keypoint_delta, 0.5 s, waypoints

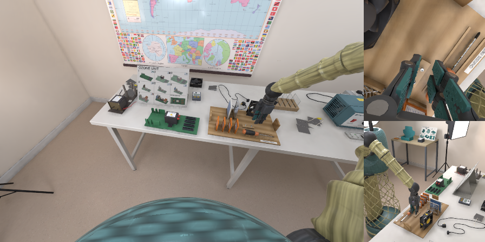R 507 645 640, 0 100 0, 5 0 -100, 24. Camera 731, 0 72 70, 100 0 0

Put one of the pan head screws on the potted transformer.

R501547500499500500499500500
